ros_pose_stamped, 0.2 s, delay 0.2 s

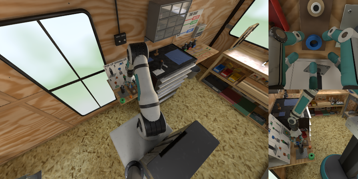R 583 -191 67, -1 -1 -100, 81 59 -1, 67, tips 0 -41 147, 39 -13 147, 24 34 147, -24 34 146, -40 -13 146. Camera 4 146 912, 48 -32 -82, -55 -83 0
pose: {position: {x: 0.5826, y: -0.1905, z: 0.0673}, orientation: {x: -0.454, y: -0.891, z: 0.004, w: 0.001}}
gripper: {position: 0.0666}
thumb: {thumb_x: 0.0000, thumb_y: -0.0410, thumb_z: 0.1468}
index: {index_x: 0.0393, index_y: -0.0126, index_z: 0.1466}
middle: {middle_x: 0.0243, middle_y: 0.0335, middle_z: 0.1470}
ring: {ring_x: -0.0244, ring_y: 0.0336, ring_z: 0.1464}
little: {little_x: -0.0397, little_y: -0.0130, little_z: 0.1463}

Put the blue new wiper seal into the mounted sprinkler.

pose: {position: {x: 0.5834, y: -0.1873, z: 0.0609}, orientation: {x: -0.449, y: -0.894, z: -0.001, w: 0.003}}
gripper: {position: 0.0671}
thumb: {thumb_x: 0.0000, thumb_y: -0.0413, thumb_z: 0.1468}
index: {index_x: 0.0402, index_y: -0.0133, index_z: 0.1471}
middle: {middle_x: 0.0240, middle_y: 0.0330, middle_z: 0.1463}
ring: {ring_x: -0.0249, ring_y: 0.0337, ring_z: 0.1470}
little: {little_x: -0.0405, little_y: -0.0135, little_z: 0.1465}
